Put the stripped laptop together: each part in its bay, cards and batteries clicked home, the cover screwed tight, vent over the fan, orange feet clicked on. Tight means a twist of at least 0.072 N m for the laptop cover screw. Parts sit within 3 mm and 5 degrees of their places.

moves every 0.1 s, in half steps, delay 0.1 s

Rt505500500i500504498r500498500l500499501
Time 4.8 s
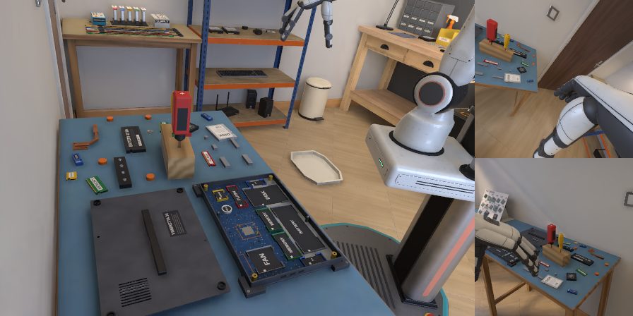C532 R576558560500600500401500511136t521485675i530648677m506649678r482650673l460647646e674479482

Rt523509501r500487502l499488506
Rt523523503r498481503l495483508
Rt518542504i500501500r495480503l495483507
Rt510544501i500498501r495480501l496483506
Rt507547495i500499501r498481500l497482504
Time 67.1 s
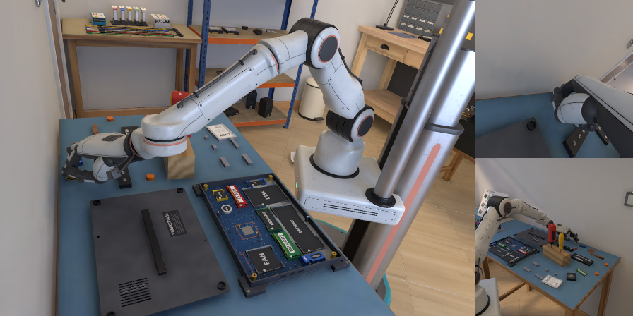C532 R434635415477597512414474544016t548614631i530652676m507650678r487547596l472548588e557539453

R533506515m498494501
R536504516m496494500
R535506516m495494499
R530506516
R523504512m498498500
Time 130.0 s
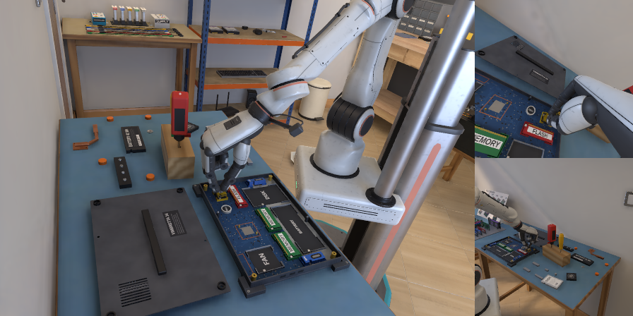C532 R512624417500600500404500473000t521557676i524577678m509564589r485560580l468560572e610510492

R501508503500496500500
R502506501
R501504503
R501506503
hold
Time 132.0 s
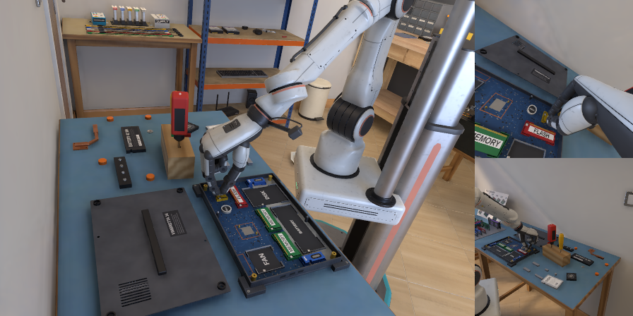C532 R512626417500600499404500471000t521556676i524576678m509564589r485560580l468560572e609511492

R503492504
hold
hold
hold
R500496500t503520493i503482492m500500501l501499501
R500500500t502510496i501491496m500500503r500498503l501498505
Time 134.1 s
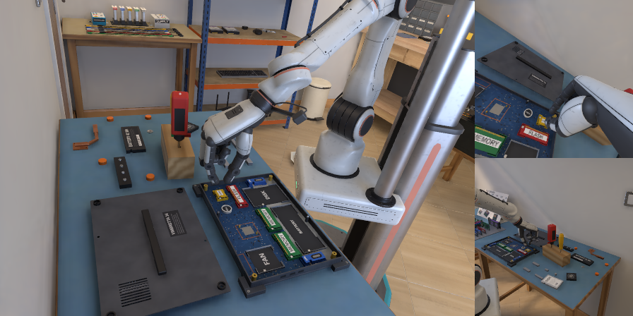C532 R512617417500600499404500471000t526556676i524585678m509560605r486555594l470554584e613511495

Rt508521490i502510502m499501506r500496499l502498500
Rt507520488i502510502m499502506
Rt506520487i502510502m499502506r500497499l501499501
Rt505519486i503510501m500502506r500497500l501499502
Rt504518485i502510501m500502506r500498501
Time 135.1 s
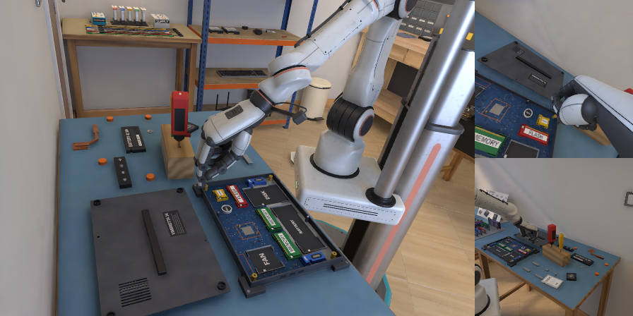C532 R512617417500600499404500471000t543607645i529620682m507567625r487547596l472549587e613511495

R476498490t503506487i501519497m500508510r500500499
R453496478t506504490i501519496m500508510l501500501
R428492470t507502495i501515496m500509510
R412488470t506501497i501511497m500510509
R403484479t504500498i500507498m499511509
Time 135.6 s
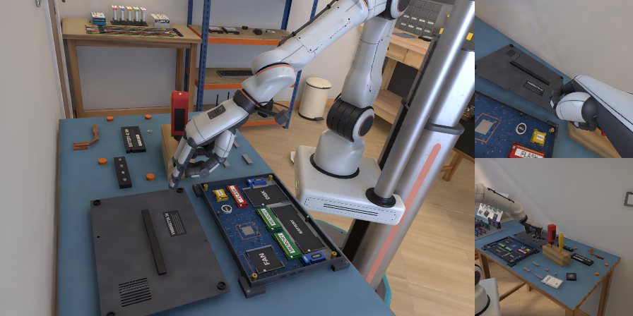C532 R500616412501600500404500471000t550614631i530648677m507579640r487547596l472548588e605511488

R395482494t503500498i500503499m499511508
R395478511499498502500t502500498m500512508
R398476528t502500499m500513507
R406476548498494504500m500513507
R416478563498490504500t501500499m500514506
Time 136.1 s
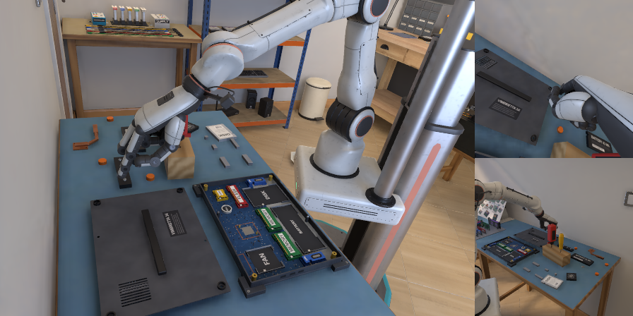C532 R473611414502600500405502469000t554614629i530653675m507598653r487547596l472548588e588514479

R424478578498488504500m500514505
R434482585499488502500m500513505
R445484593501486503500t501500500m500509504
R454488598501486503500m500507504
R464492601499486502500m500505504
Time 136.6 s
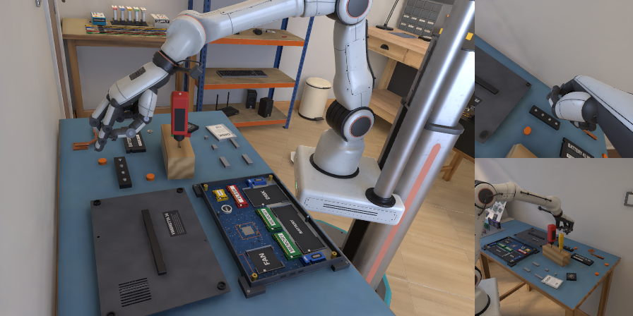C532 R454607435501600500409501458000t555614628i530653675m507617662r487547596l472548588e578516482

R468500605499484502500m500505504
R478506608500484500500m500504504
R486512605502484501500m500505503
R494522607502486501500m500505503
R501532604500488500500m499505503
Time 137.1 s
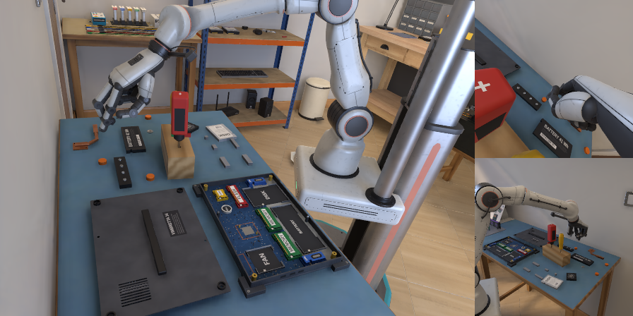C532 R448609463500600500417500445004t555614628i530653675m507625668r487547596l472548588e573518489

R508538590500488500500m499505503
R511544575502490501500m500505503
R511542553m500505503
R508536533503498499500m500505503
R505524516m500505502
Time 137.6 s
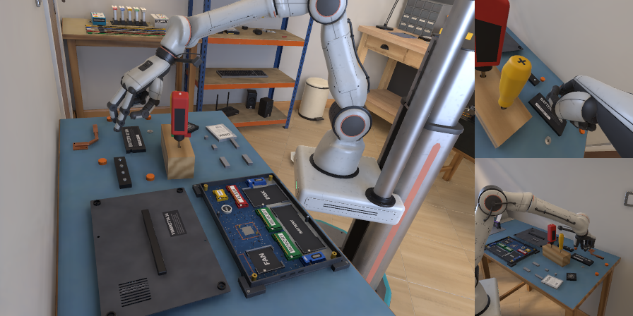C532 R450620483500600499421500438008t555614628i530653675m506634673r487547596l472548588e569520496

Rm500505502
R502496501500500500500m500506502
R503496499m500505502
Rm500506502
Rm500506502
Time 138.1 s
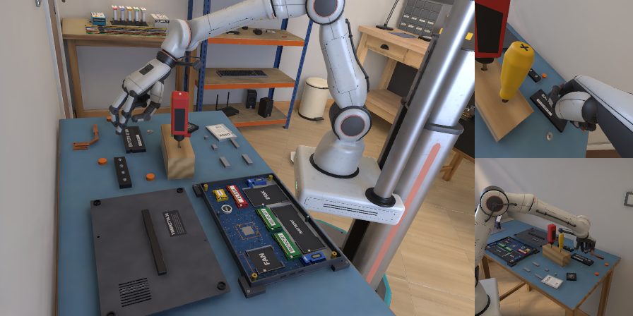C532 R450622484501600500422500438013t555614628i530653675m506643676r487547596l472548588e568521497

Rm500506501
R500506500t500500501
R498522499t499500502
R499534497t498500502
R499532497499500502500
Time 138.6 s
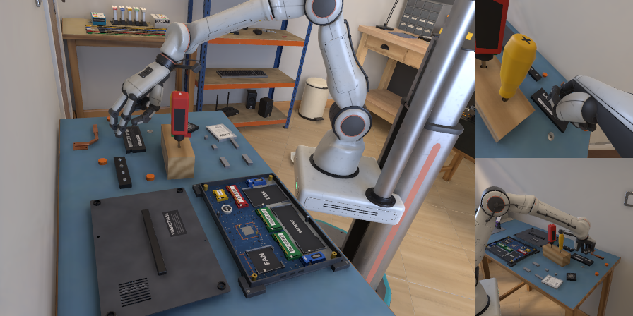C532 R449625484501600500422501438015t555614629i530653675m506649678r487547596l472548588e567521497

R501524498t497500501
R502516501
R502508501t497499500
R502502501t497499500
Rm499500501
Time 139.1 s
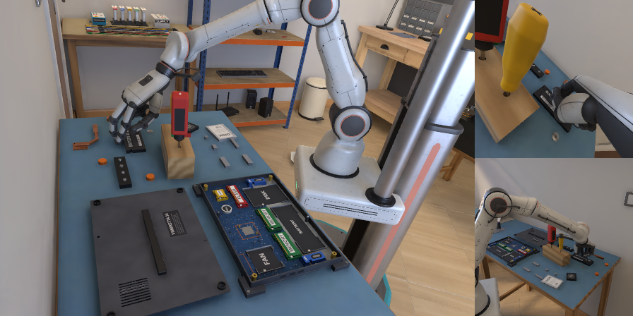C532 R449630484500600500422499438016t551614630i530653675m506649677r487547596l472548588e565522497

Rt498500501m499501501
Rm499501502
R505502503m499502501
R510502503m499503500
R516504504m499503499
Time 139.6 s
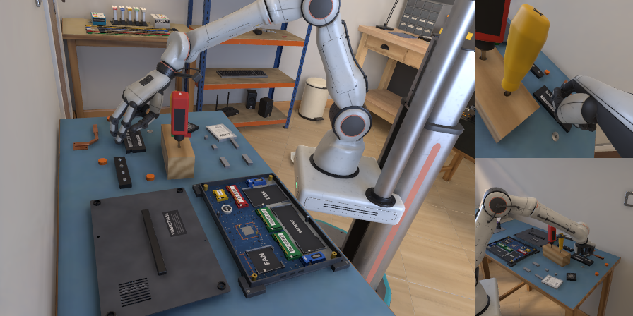C532 R449630484499600499422499438016t549614631i530653675m505650679r487547596l472548588e565522497

R524502506m500501498
R529502508m502497498
R533500510i500499501m503494499
R528500507i501497501m503491500
R520498506i501496502m502491502
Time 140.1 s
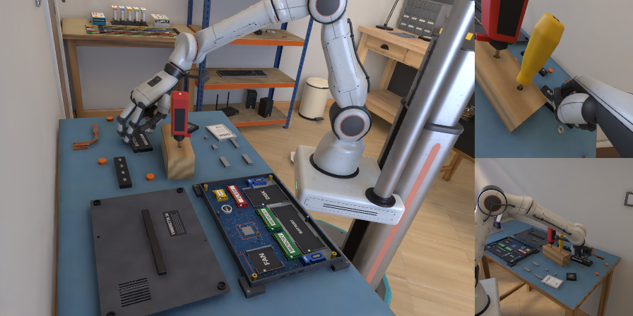C532 R456631485499600499422499438016t549614631i530653675m506650676r487547596l472548588e570520497

R512498504i501498501m500492504
R506496501i500501500m499494505
R503488499m497496504
R503476499m496500502
R504464502m496505499
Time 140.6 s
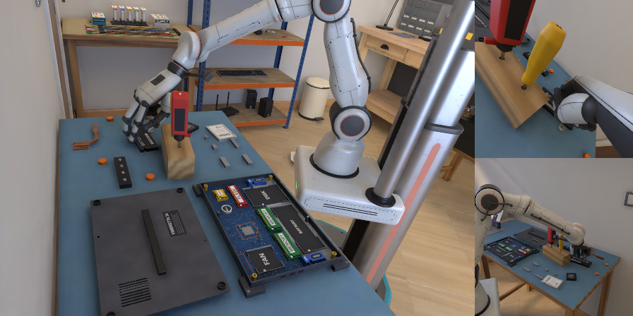C532 R457629486500600499422499438012t549614631i531651676m505644681r487547596l472548588e572519497

R508456506m499507497
R512454511m502504497
R514454512
R512464508
hold
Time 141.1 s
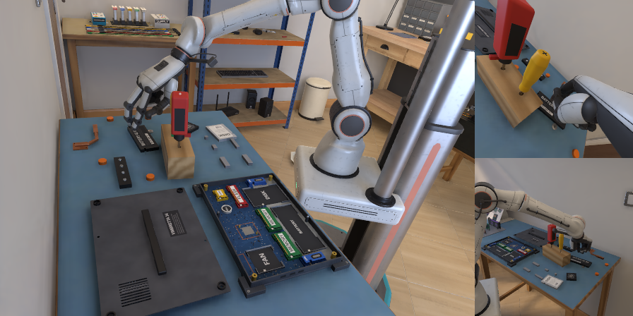C532 R460618488500600500422499438015t549614631i531651676m505650678r487547596l472548588e577516497

hold
hold
R502498501t500498503
Rt500480522i501501500m501500500
Rt493440544i502499500m502500500r500503499l501502500
